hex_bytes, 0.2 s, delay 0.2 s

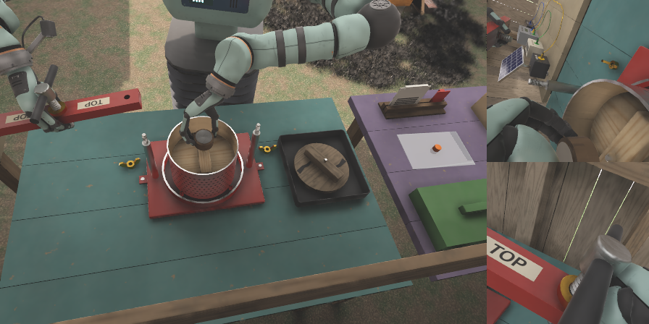R -300 525 394, 41 91 5, 12 0 -99, 7, tips 12 28 101, 18 52 102, 3 45 103. L -34 606 434, 16 91 -39, 93 0 36, 38, tips 13 -13 104, 18 -61 105, 4 -65 105. Base. Camera 775, 9 85 52, 99 -10 0

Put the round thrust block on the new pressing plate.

7FB801800800800800FFF8008008008008008008008008008177FB8217F37F4805B77800800800800800800800800800800800800
